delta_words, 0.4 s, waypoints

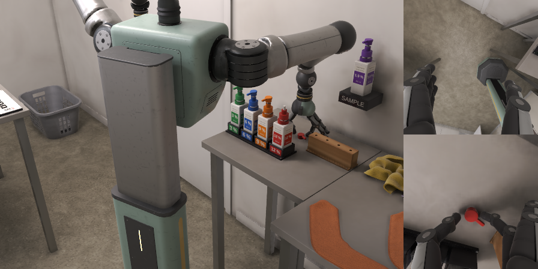R 376 843 1525, 0 100 0, 91 0 -42, 37, tips 0 -28 145, 23 100 132, 0 26 147, -23 103 129. L -259 563 1758, 0 100 0, 85 0 -53, 126, tips 0 76 145, 23 -74 147, 0 -74 147, -23 -74 147. Base. Camera 1720, -2 48 88, 100 3 0

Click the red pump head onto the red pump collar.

R down 3 near 1 tipaway 0 close 29t500512498i500500499m500484497r500497503 L right 0 tipaway 0 B500500500
